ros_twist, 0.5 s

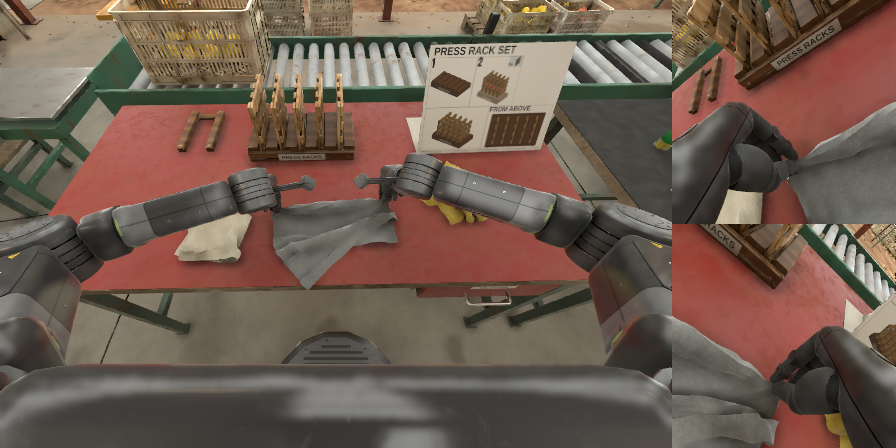R 493 -132 861, -1 -1 -100, 100 5 -1, 0, tips 16 45 124, 22 54 127, 2 47 125, -12 47 122, -27 49 109. L 462 158 860, 0 0 -100, -97 -23 0, 0, tips 16 -42 124, 22 -53 126, 4 -48 124, -13 -47 122, -27 -49 109. Base. Head 0 57. Camera 68 0 1414, 53 0 -85, 0 -100 0

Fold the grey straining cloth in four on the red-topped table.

right_twist: {linear: {x: -0.002, y: 0.001, z: 0.026}, angular: {x: 0.00, y: 0.00, z: 0.00}}
right_gripper: {position: 0.000}
right_thumb: {thumb_x: 0.000, thumb_y: 0.000, thumb_z: 0.000}
right_index: {index_x: 0.000, index_y: 0.000, index_z: 0.000}
right_middle: {middle_x: 0.000, middle_y: 0.000, middle_z: 0.000}
right_ring: {ring_x: 0.000, ring_y: 0.000, ring_z: 0.000}
right_little: {little_x: 0.000, little_y: 0.000, little_z: 0.000}
left_twist: {linear: {x: 0.002, y: 0.002, z: 0.026}, angular: {x: 0.00, y: 0.00, z: -0.05}}
left_gripper: {position: 0.000}
left_thumb: {thumb_x: 0.000, thumb_y: 0.000, thumb_z: 0.000}
left_index: {index_x: 0.000, index_y: 0.000, index_z: 0.000}
left_middle: {middle_x: 0.000, middle_y: 0.000, middle_z: 0.000}
left_ring: {ring_x: 0.000, ring_y: 0.000, ring_z: 0.000}
left_little: {little_x: 0.000, little_y: 0.000, little_z: 0.000}
cmd_vel: {linear: {x: 0.000, y: 0.000}, angular: {z: 0.000}}
head: {pan: 0.00, tilt: 0.00}
